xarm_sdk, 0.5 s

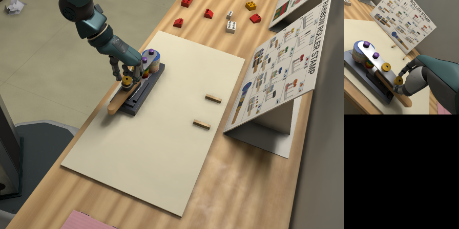R 383 -162 107, 0 0 -100, 87 -49 0, 17, tips 13 25 125, 17 68 125, 7 45 70. Base. Camera 289 -805 763, 22 59 -78, 97 -24 10
arm.set_servo_cartesian([383.4, -162.4, 107.4, -179.8, -0.1, 60.8])
arm.set_gripper_position(149)
arm.move_thumb(12.8, 24.8, 124.8)
arm.move_index(17.3, 68.5, 125.1)
arm.move_middle(6.9, 44.7, 69.8)
base.move(0.0, 0.0, 0.0)

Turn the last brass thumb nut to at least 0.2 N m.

arm.set_servo_cartesian([383.3, -162.4, 107.5, -179.8, -0.1, 60.8])
arm.set_gripper_position(0)
arm.move_thumb(4.9, 40.6, 124.1)
arm.move_index(26.5, 53.3, 123.8)
arm.move_middle(6.9, 44.6, 69.8)
